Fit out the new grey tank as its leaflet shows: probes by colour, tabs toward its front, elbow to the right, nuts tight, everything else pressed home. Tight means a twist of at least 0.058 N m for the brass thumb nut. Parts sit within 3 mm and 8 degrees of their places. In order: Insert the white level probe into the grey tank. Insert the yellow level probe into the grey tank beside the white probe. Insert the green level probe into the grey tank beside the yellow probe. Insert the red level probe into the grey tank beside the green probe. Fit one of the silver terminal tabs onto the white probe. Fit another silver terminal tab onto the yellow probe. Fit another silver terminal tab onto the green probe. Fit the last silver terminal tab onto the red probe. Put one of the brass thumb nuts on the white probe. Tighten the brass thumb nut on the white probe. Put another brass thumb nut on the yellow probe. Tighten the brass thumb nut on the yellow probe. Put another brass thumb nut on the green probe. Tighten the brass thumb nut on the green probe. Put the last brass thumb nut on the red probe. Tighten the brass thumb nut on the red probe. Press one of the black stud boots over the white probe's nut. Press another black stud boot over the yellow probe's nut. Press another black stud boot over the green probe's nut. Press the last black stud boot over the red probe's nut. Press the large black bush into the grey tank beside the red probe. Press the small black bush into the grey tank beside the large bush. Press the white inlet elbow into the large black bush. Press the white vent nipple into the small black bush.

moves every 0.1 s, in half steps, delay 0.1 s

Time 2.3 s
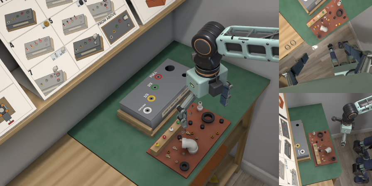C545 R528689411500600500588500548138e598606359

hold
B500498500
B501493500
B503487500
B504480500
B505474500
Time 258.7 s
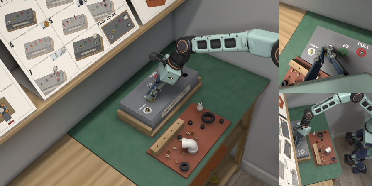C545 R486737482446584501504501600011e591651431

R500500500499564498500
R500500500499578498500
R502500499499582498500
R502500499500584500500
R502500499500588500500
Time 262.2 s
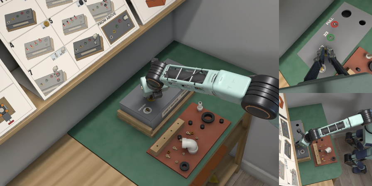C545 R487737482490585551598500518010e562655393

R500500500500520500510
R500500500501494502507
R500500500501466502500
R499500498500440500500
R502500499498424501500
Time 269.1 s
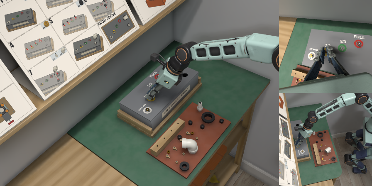C545 R486737481449584518534501594010e587646422

R502510499499550498500
R502506499497534499500
R502502499497518499500
R502500499499506498510
R502498499500500500507
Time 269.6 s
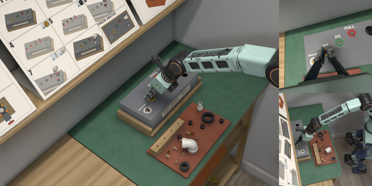C545 R486737481458585533563501578010e579645408

R500498500
hold
R500502500500498500500
R498500501500482500500
R498500501499464498500
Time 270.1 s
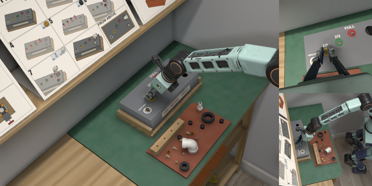C545 R486737481458585532561501579017e580645408

R499500503499442498500
R499500498498428501500
R501498502499434503500
R500498500499450503500
R499500498499474503500
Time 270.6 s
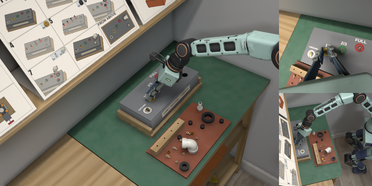C545 R486736482447585506512501599017e589648425

R500500500
R499500498500498500500
hold
hold
hold
R500500500500484500500
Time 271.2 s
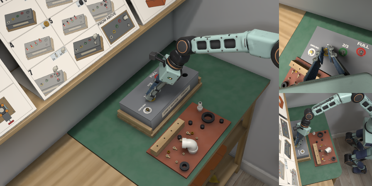C545 R486736481446584501504501600017e590650429

R503500501500470500483
R503502503500478500500
R500500500500492500500
hold
hold
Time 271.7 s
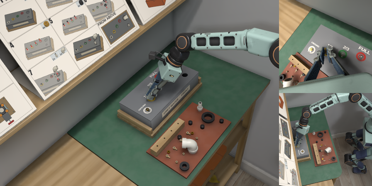C545 R487736482447585494489500599011e590653434

hold
R500500500498502501500
R500504500498508501500
R500508500500518500500
R500510500502534499500
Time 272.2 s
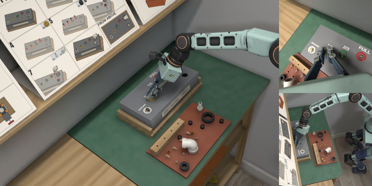C545 R487736482446584495492501600010e591653433

R500512500499548498500
R500512500499558498500
R500514500499562498500
R500512500497558499500
R500510500497552499500
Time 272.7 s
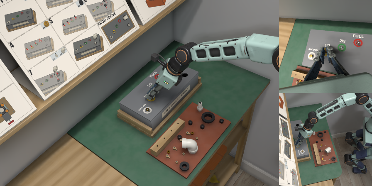C545 R486737481450584519536500593010e586645419

R500508500498540501500
R500504500500526500500
R500502500497514499500
R500500500497504499510
R500500500500500500507
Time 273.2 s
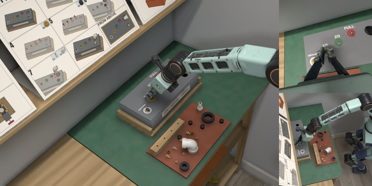C545 R486737481459585533564500577010e579645408

hold
R500498500
R500498500500498500500
R498500501500484500500
R498500501500464500500
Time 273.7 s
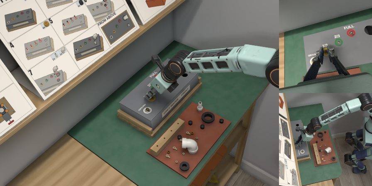C545 R486737481459585533563500577017e579645408

R499500503498444501500
R500500500498430501500e543518582
R500498500499436503500
R499498498499452503500
R498498501500474500500
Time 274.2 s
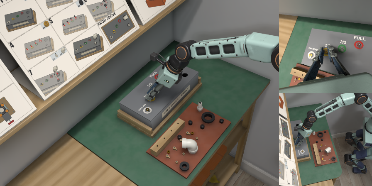C545 R486736481448585510519501598017e588648424

R498500501500490500500
hold
R502502499
hold
R500500500
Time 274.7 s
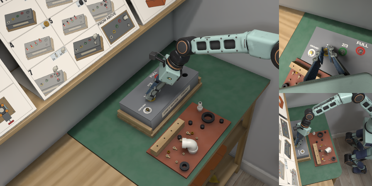C545 R486736481447584503507501600017e589650428

R500500500500498500500
R500500500500482500500
R502502499500468500483
R503502503500476500500
R500500500498490501500
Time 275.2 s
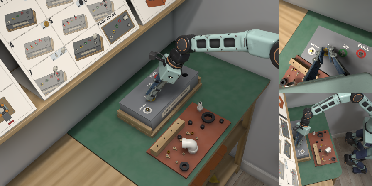C545 R486736481447584497495500600017e590652431

hold
hold
hold
hold
R498502501500508500500
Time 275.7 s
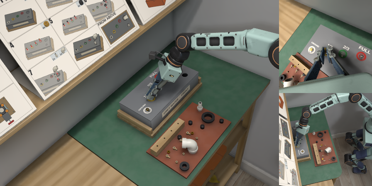C545 R487736482447584494490501600010e590653433

R498506501500520500500
R498508501500534500500
R500510500500546500500
R500512500500558500500
R500512500500564500500
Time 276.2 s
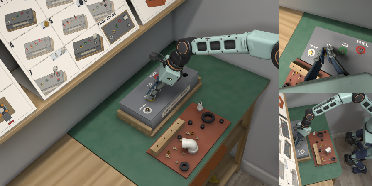C545 R486736481447584506513501599010e589649426

R500512500499560498500
R500510500497552499500
R501506502498540501500
R501504502498528501500
R500502500
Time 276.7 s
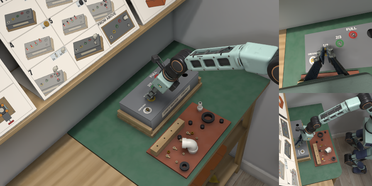C545 R486737481457585531559500581010e580645409

R500498500500504500510
R500498500500502500507
hold
hold
R501500502498498501500
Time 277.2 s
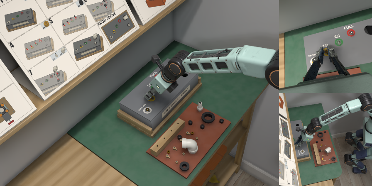C545 R486737481459585534564500577017e579645407

R498500501500482500500
R498500501500462500500
R501502502500440500500
R501500502500426500500
R498498501498434501500
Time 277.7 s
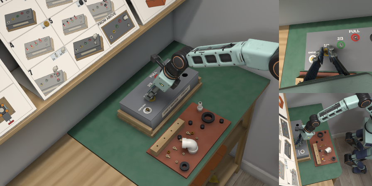C545 R486737481452585522542500591017e584645416

R497498499498450501500
R499500498499472503500
hold
hold
hold
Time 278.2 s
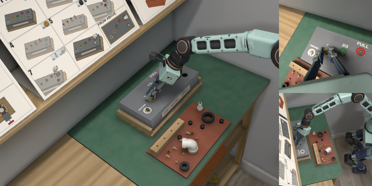C545 R486736482446584502505501600017e590650429

hold
R502500499500484500500
R502500499500470500483
R503502501500478500500
hold
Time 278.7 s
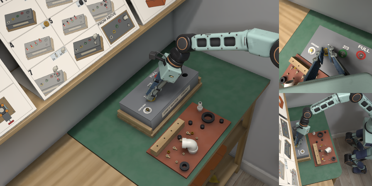C545 R487736482446584495492501600015e591652432

hold
hold
hold
R500500500500502500500
R500504500500508500500
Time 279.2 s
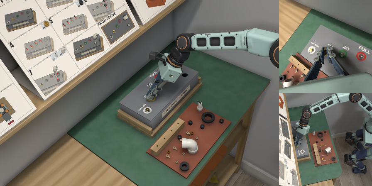C545 R487736481446584495491501600010e591653433

R500510500500516500500
R500512500499524498500
R500512500499530498500
R500510500499528498500
R500506500497522499500
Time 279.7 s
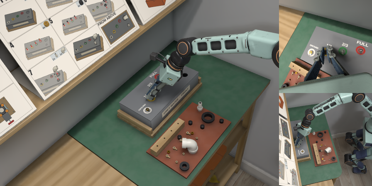C545 R486736481446584505510500599010e590649428

R500504500497512499500
R500500500500504500510
R500500500500500500507
hold
hold
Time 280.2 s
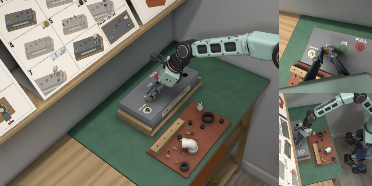C545 R486736481447584509517501599017e589648425

R498498501500504500500
R498498501500518500500
R498500501500532500500
R500500500500538500500
R500498500500536500500
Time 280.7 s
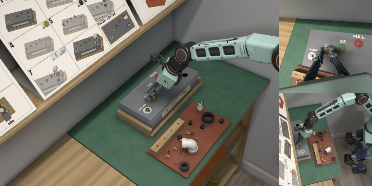C545 R486737482449585517533501594017e587646421

R500498500500522500500
hold
hold
hold
hold
hold
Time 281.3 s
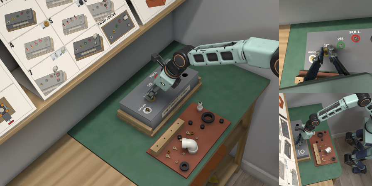C545 R486736482452585523545501589017e585645415

R501486497500504500500
R507474495500512500500
R517464484499528498500
R530466474499544498500
R538476467502558499500
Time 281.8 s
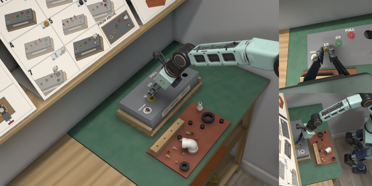C545 R489731479457585530558501581017e585642410

R544492465502566499500
R545500462499570498500
R547500463499572498500
R547500461501572497500
R549500460501572497500e462520435
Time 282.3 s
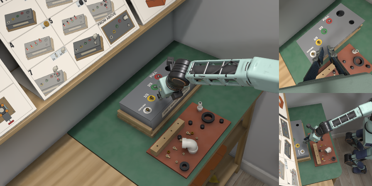C545 R501729469483585550595501532017e581639388

R547500461501572497500
R547502461501572497500
R549504460499574498500
R549506460499572498500
R547522461499570498500
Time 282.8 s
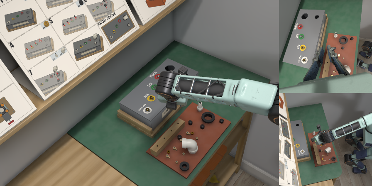C545 R514729459518585550594500466017e572645375

R547542461499570498500
R542566465499564498500
R536582472499554498500
R523586482499534498500
R511578491500516500500
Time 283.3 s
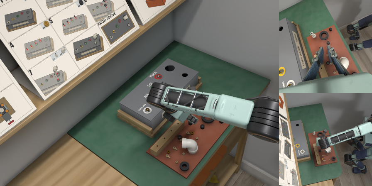C545 R525744450543585532561500420017e560656374

R505554496500506500500
R502530499
R500512500
hold
hold
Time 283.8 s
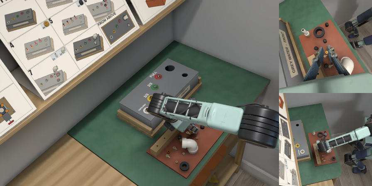C545 R526755449544584530557499418017e556661374

hold
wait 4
R500504500
R500508500
R499514498
R499514498
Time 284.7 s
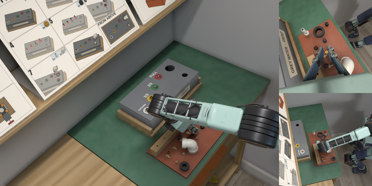C545 R526756449544585530557499418017e556661374

R500514500
R500512500
R500508500
hold
hold
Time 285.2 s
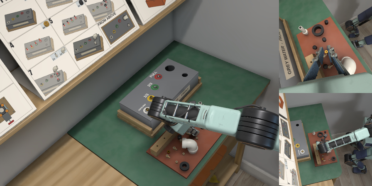C545 R525759448544585530557499418017e554663374

R500500500500502500483
hold
hold
hold
hold
hold
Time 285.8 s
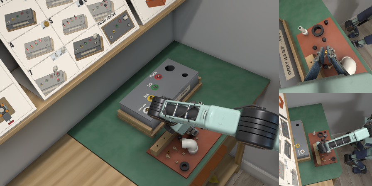C545 R525759448544585530556499417011e554663374

hold
hold
R500490500
R500474500500498500500
R498446505498492501500
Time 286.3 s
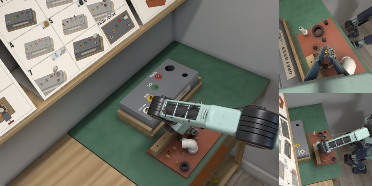C545 R525757448544585530557499418010e555663374

R492422512500484500500
R484406524500470500500
R474408537500454500500
R467420546500440500500
R467440551502434499500
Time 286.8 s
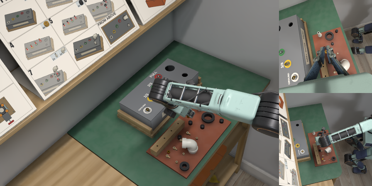C545 R521735455533585540578499437010e563652375

R465470551502434499500
R462490550500432500500
R462500550501432502500
R464500549501432502500
R464500549501432502500
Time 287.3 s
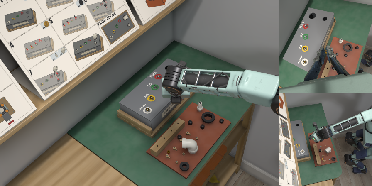C545 R511730469503585553600499496010e574643380

R462500550499432503500
R462502550499430503500
R464502549499430503500
R464500549499432503500
R463500552498432501500
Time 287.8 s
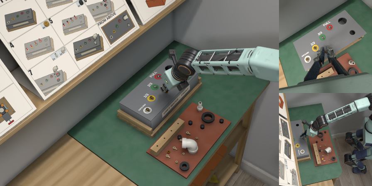C545 R501730482470585543582500557010e583639396

R463500552498432501500
R464500549499434503500
R468500543500442504500e511540589
R474502537499452503500
R483508522499468503500
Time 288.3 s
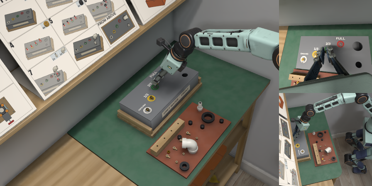C545 R492729495451585519537500593010e588646421

R493516509499484503500
R497522503
R498522501
R500514500
hold
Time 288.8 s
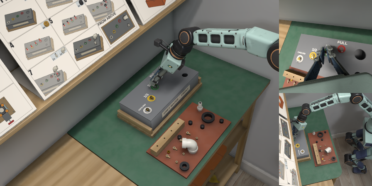C545 R491733497448585513526501597010e588651429

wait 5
R499502498
hold
R500502500
R500504500
R500506500
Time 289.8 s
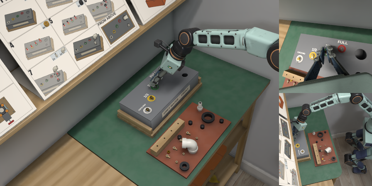C545 R490734497448585513526501596010e588652429

R500506500
R500504500
R500504500
hold
hold
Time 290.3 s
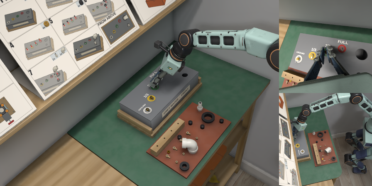C545 R490735497448585513526501596010e588652430

hold
R502500499500512500500
R502502499500528500500
R502502499499552498500
R502504499499572498500
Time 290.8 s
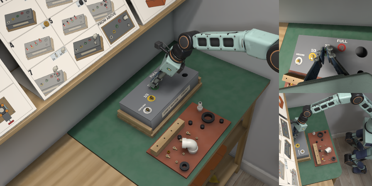C545 R490735497449584518536501593010e587650427

R502504499499584498500
R502504499499588498500
R502504499499588498500
R502502499500584500500
R502502499500564500500
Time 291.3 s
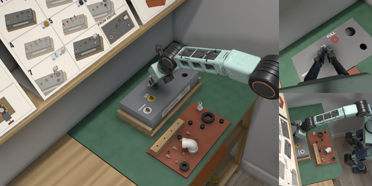C545 R491736498477585547590501543010e567653405

R501502497502542499510
R501502497500514500507
R499502498500488500500
R502498504500458500500
R500500500500436500500
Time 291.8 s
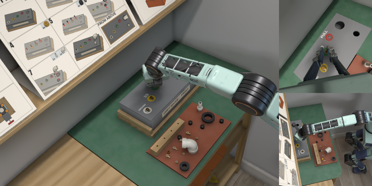C545 R491736497492585552599500515017e559660401

R500500500498420501500
R499500498498414501500
R501500502498410501500
R498498501498408501500
R498496501499410503500e562520598
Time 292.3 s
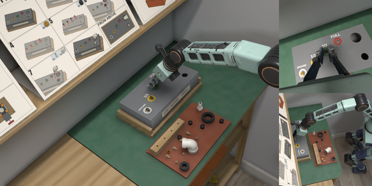C545 R491736497460585533564500577017e579649416

R500496500499416503500
R499498498499426503500
R500500500496448502500
R500500500496472502483
R500502500498498501500
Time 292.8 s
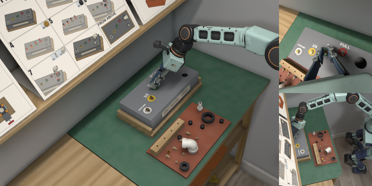C545 R491735497447585499499501600017e589658438

R500500500500524500500
R500502500500552500500
R500502500500572500500
R500502500499584498500
R500502500499588498500
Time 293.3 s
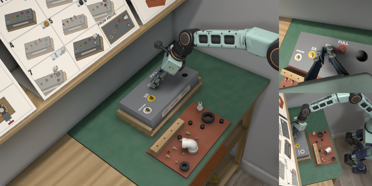C545 R491735497448584515529501596011e588651429

R502504499499590498500
R502502499498592501500
R500502500500590500500
R500500500500582500500
R500500500500564500500
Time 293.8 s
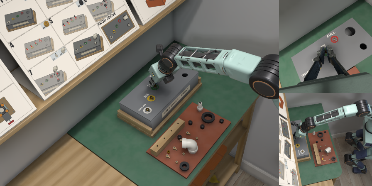C545 R491736497477585547590501543010e567653405

R500500500500546500510
R499500498500518500507
R500500500501490502500
R503500501501462502500
R500500500500440500500
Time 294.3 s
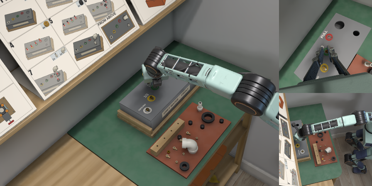C545 R491736497493585552599500514018e559661401

R500502500500424500500
R500500500500414500500
R500498500498410501500
R497498499498408501500
R498498501499410503500e564518597
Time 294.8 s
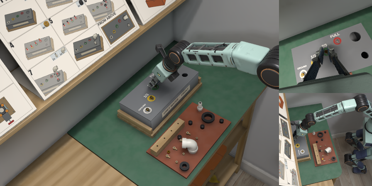C545 R491736497461585535567500575018e579649415

R498496501499416503500
R500498500498422501500
R500500500498442501500
R500500500497466503483
R500500500499494503500
